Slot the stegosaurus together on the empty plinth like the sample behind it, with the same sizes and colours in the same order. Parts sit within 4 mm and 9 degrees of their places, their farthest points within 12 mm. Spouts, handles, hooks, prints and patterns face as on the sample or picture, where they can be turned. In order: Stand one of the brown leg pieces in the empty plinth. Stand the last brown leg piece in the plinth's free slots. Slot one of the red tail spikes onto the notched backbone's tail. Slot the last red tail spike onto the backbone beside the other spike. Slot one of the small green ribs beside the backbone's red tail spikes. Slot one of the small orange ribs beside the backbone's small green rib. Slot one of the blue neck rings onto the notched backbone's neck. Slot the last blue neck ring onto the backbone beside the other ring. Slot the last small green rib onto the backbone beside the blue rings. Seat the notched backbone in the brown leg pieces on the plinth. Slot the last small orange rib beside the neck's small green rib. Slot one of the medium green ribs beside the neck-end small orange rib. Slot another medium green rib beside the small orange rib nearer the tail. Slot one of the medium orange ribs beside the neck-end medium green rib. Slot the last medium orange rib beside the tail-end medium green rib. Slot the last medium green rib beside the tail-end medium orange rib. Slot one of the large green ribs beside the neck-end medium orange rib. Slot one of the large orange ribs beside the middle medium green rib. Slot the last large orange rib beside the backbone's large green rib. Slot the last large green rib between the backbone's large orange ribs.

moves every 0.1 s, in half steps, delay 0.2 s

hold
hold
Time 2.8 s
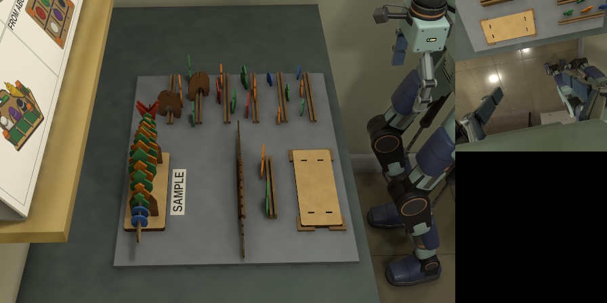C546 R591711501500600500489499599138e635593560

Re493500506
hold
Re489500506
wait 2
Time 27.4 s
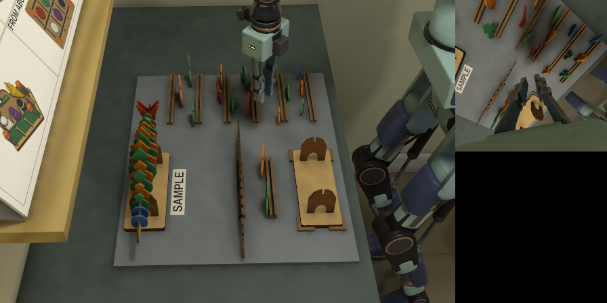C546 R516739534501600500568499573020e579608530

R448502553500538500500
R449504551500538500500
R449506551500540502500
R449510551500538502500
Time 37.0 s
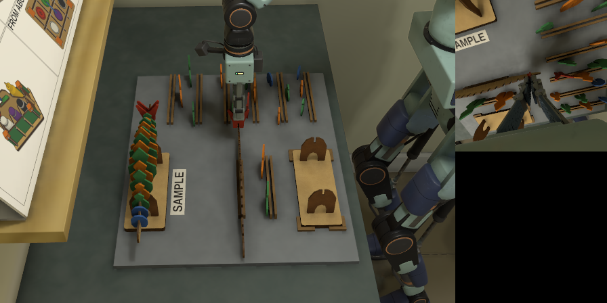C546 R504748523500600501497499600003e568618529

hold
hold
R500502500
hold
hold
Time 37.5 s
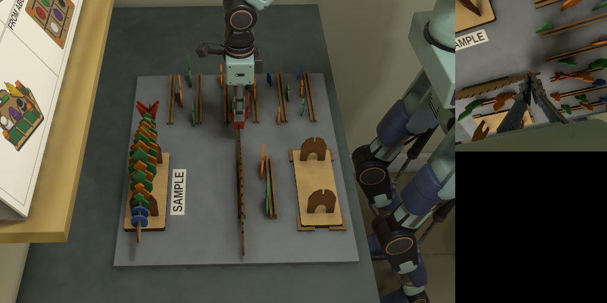C546 R504748523500600501497499600003e567618529

hold
R498504502496500499500
R499504506489500498500
R500506510485500499500
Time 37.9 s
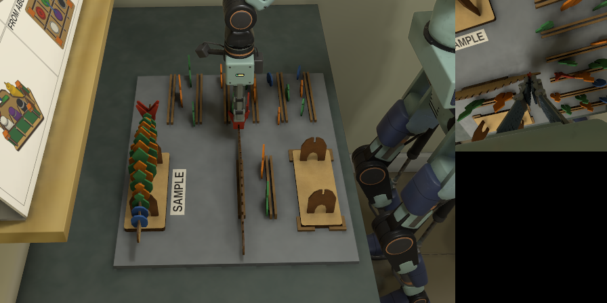C546 R504749523501600500497500600003e567618530

R500506510486500501500
R500506508490502500500
R498506509490500500500
R498506509490500500500
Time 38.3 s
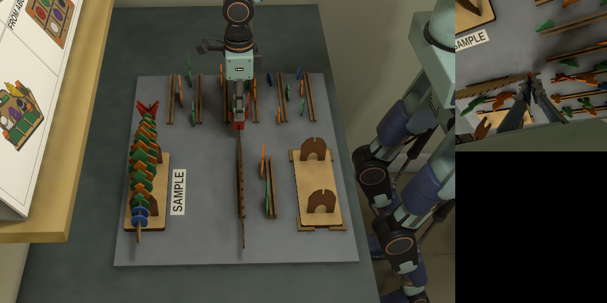C546 R504750525501600490498510599003e565618537

R500506508490500500500
R502508508490500500500
R502508508490500500500
R500508508490500500500
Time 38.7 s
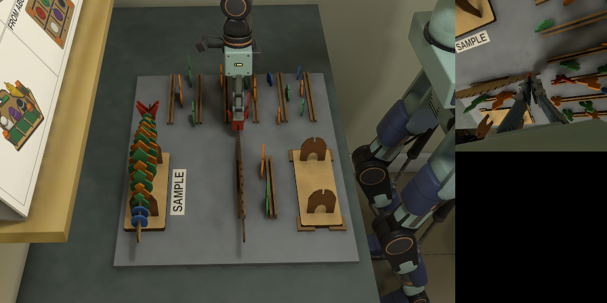C546 R504751526501598482498518598003e563618544

R499508506490500500500
R498510502
R500510500
R500512498
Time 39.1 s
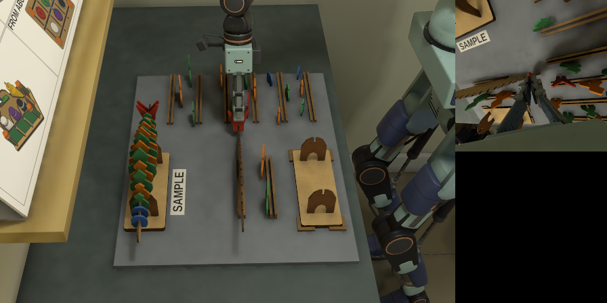C546 R504753528501597475498525597003e562620549

R502512498
hold
hold
R500504500
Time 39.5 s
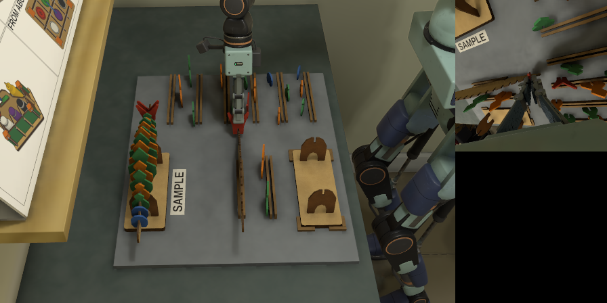C546 R504754527501597476498524597003e561620549

hold
hold
R502508498
R501512496
R501516496502500500500
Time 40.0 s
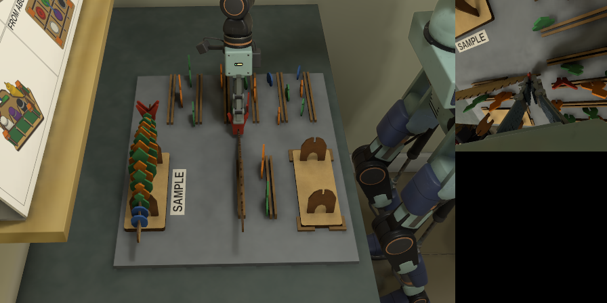C546 R504755527501597475498525597003e561621549

R501518494
R501518494502500500500
R501516496
R501514496502500500500
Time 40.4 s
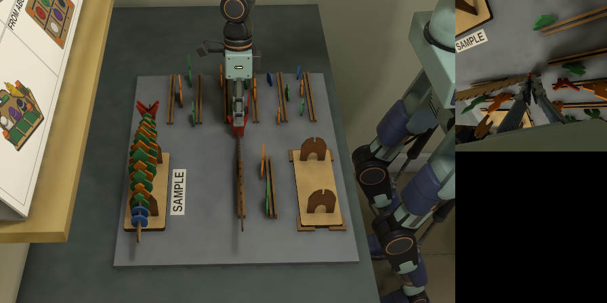C546 R504757526501597476498524597003e560622548

R501512496
hold
R500506498
R500504500
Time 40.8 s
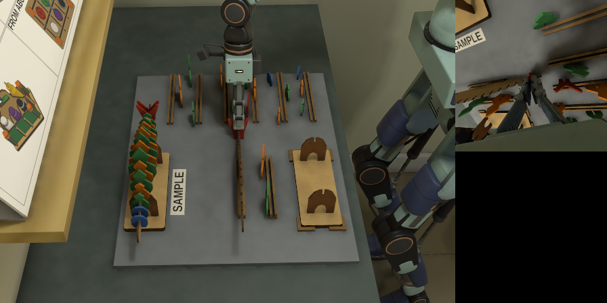C546 R504758526501597477498523597003e559623547

R500502500
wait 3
R502506498
R502512498498502502500
R502516498
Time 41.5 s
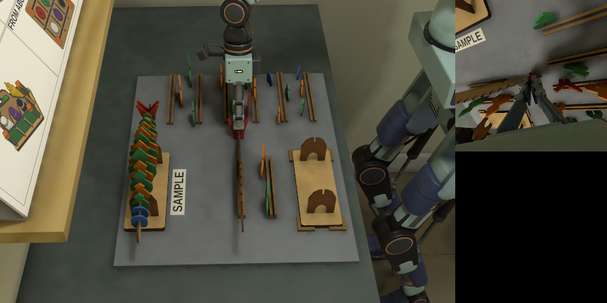C546 R504758526501597477498523597003e559622547

hold
R500510498500500500500
R500506498
R500502500
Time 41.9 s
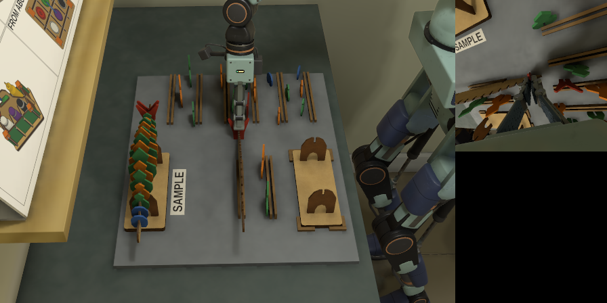C546 R504758526500597476498524597003e559622549

R500500500
hold
hold
R501494496510500500500
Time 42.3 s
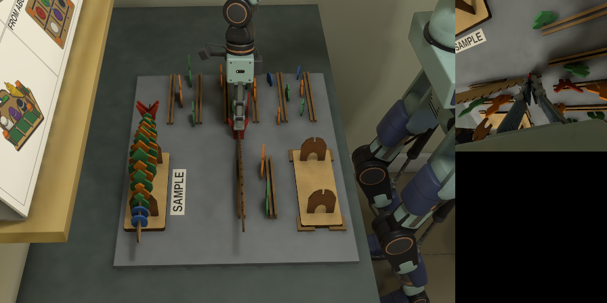C546 R504758526499597476498524597003e560622549

R500488492518498498500
R499484486522498500500
R499486486522500500500
R499486486522500500500
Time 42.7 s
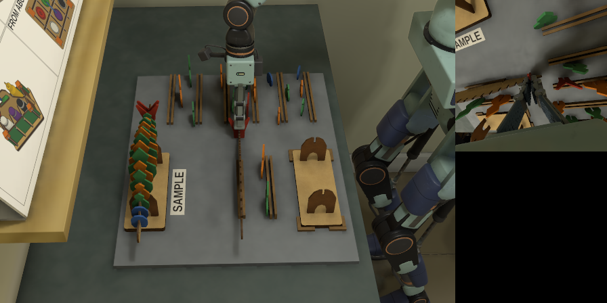C546 R504756525500599487498513599003e562621539

R500488488522500500500
R500494492515500501500
hold
hold
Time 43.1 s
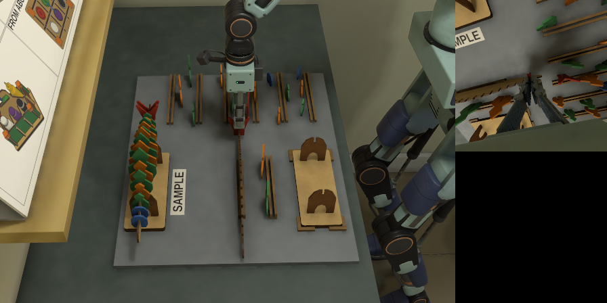C546 R504754522500600501498499600003e565621527

hold
hold
R500500500500500500514
hold
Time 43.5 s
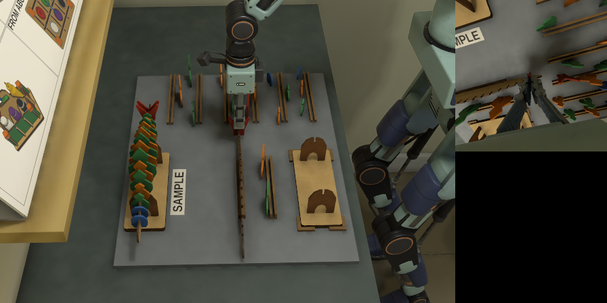C546 R504754522499600501498499600003e565621527

hold
hold
R500494500
R500480500
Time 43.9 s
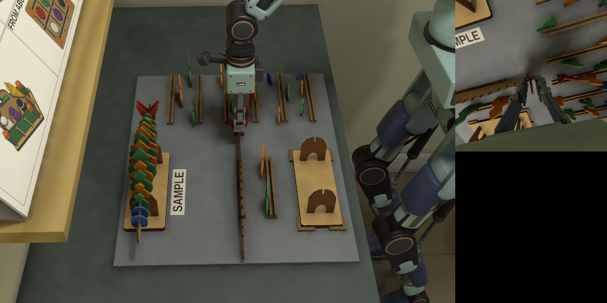C546 R504754522499600502498498600020e565621527

R500466500500498500500
R502456502500492500500
R501456506500482500500e520476508
R502468512500472500500e515482513
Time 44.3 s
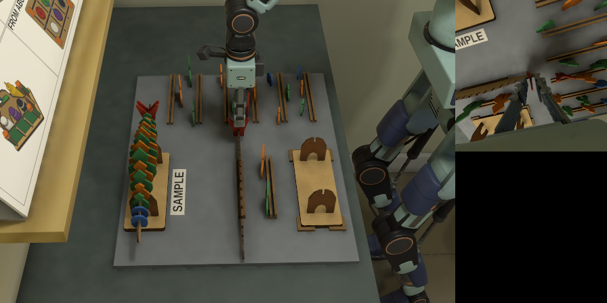C546 R505747522499600501495499600020e569617528

R503480516500466498500e508486519
R504486520500462498500
R504490522500462500500
R506494521500462500500
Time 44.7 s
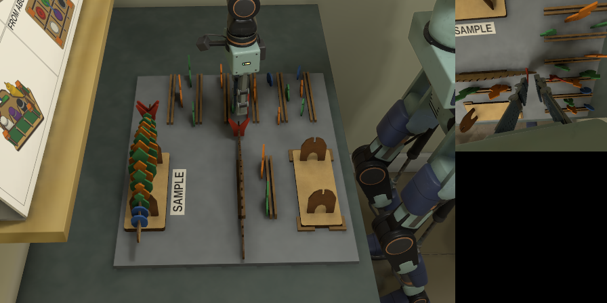C546 R505742526499600501471499596020e571613532

R504494522500462500500
R505494524500462500500
R505496524500462500500
R505496524502462500500
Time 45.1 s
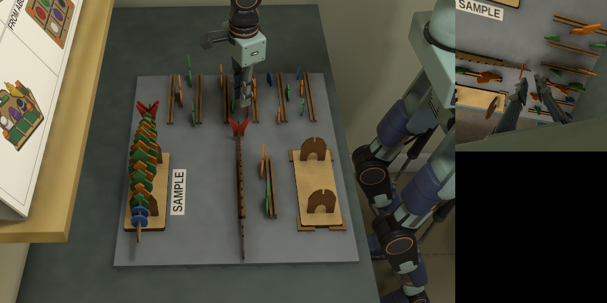C546 R506740530499600500444499583020e572611538

R504496522502462500500
R506498521500464498500
R507500523500464498500
R505502524500462500500
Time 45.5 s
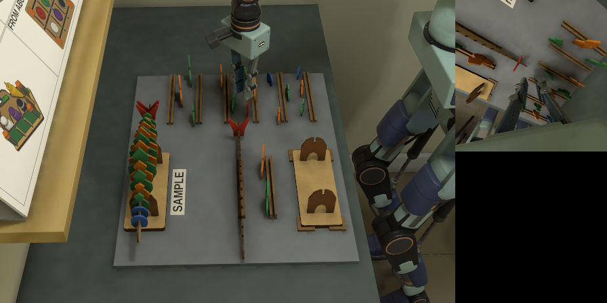C546 R507739535499600501423499564020e572610543

R505502524500462500500
R505502524500462500500
R505504524500462500500
R504510522500462500500
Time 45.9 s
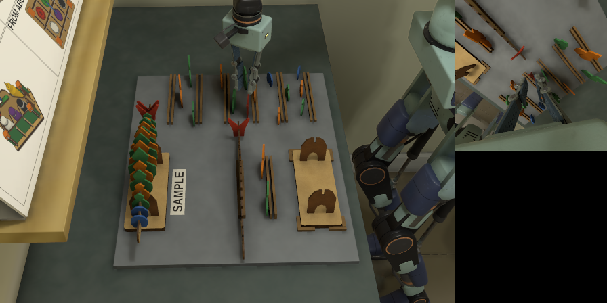C546 R508740540499600500408499539020e572609548

R504514518500466500500
R502518512500474500500
R504518507500482500500
R503510504500490500500
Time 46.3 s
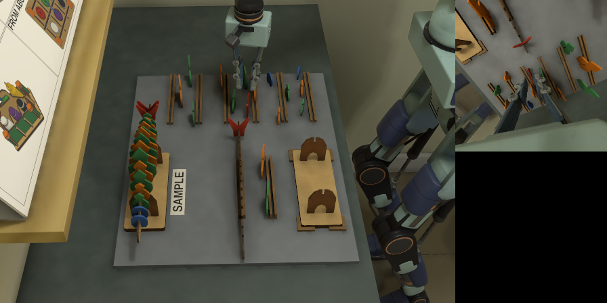C546 R509743544499600500401499515020e571610552

R500502500
hold
hold
R500512500
R502528500
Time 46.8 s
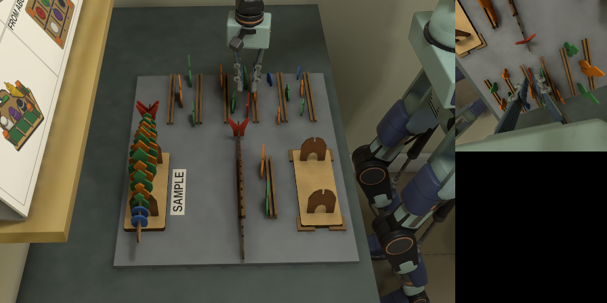C546 R509744545499600500401499510020e570611553

R504544497
R502554498
R502548500502498500500
R500532502
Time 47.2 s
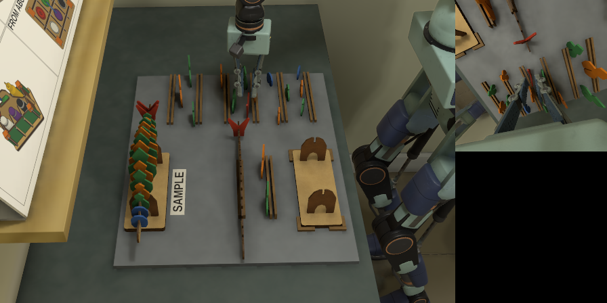C546 R510751544500600500401500510020e566615553

R500516500
hold
hold
hold
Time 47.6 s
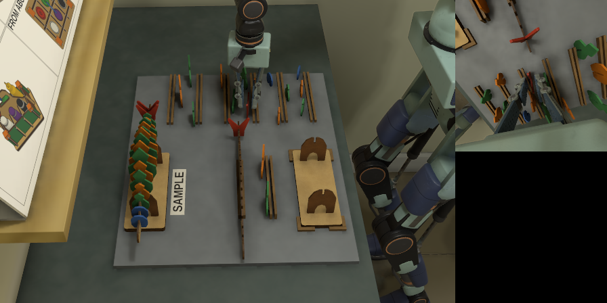C546 R510757544500600500400500509020e563618552

R500500500500500500480
hold
hold
hold
hold
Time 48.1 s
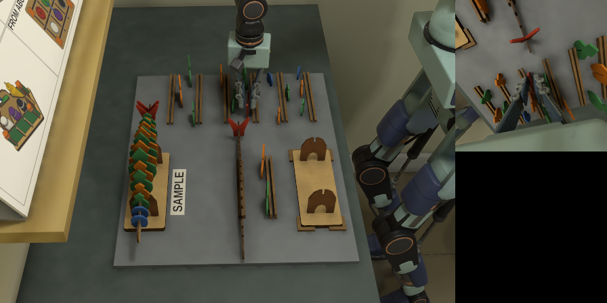C546 R510757544500600500400500509004e563618552

hold
R500492500
R500478500
R499466496500508500500
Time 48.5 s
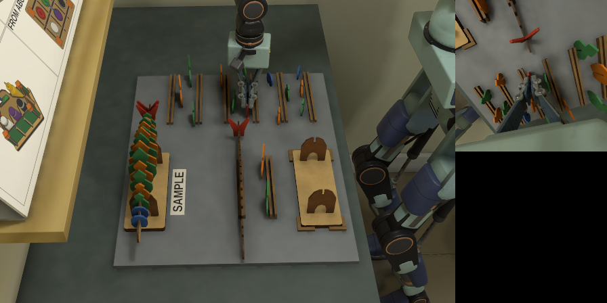C546 R510757544500600500400500509003e564617552

R498464490500522500500
R497466484500532500500
R496470478500536500500
R495474476500536500500
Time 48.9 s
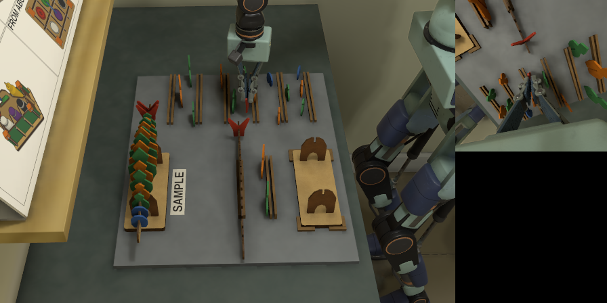C546 R510750543499600501402499520003e568613550

R495476476500538500500
R495478476500538500500
R494480473498538500500
R494482473500536498500
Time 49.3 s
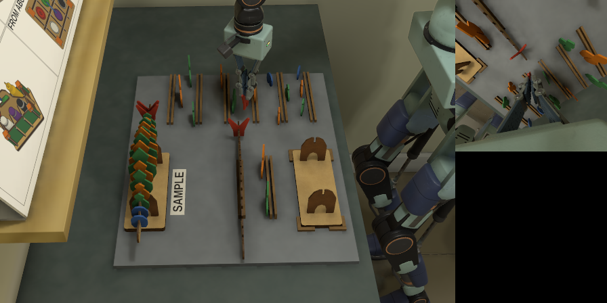C546 R509744538499600501412499547003e570611545

R494480473500536498500
R494480473500538500500
R494482471500538500500
R494484473500536500500
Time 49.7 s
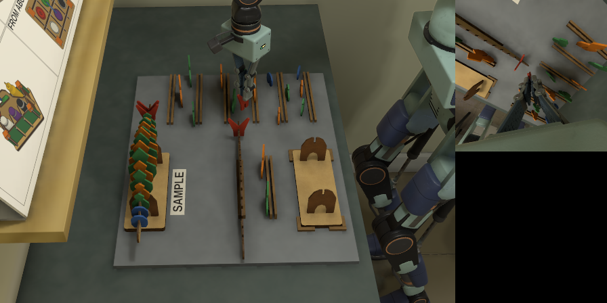C546 R508740532500600501429500570003e572611540

R494484471500536500500
R494486471500538500500
R494490469500538500500e504506469
R494500469500536500500
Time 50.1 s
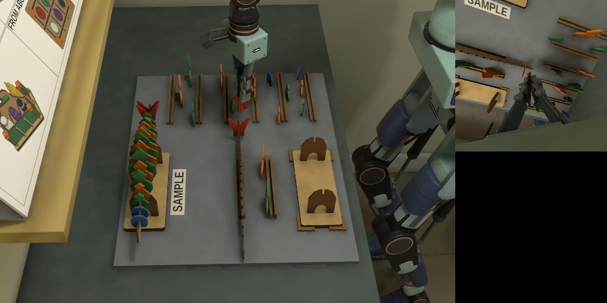C546 R506736526500600501451499587003e573611535

R494510471500536500500
R495520476500536500500
R497528484500538500500
R496530493500532502500
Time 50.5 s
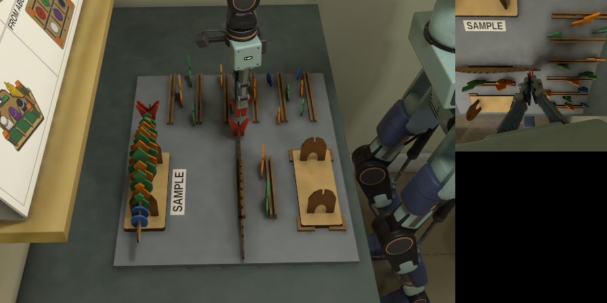C546 R505737519501600501478499598003e572613528

R499532496498518500500
R500524498498508500500
R500512500500504500500
hold
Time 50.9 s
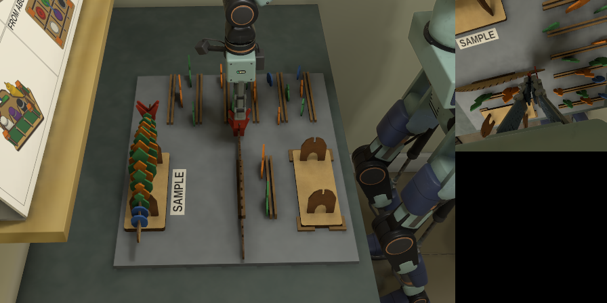C546 R505744517501600500497500600003e570617526

hold
hold
hold
hold
R498504498
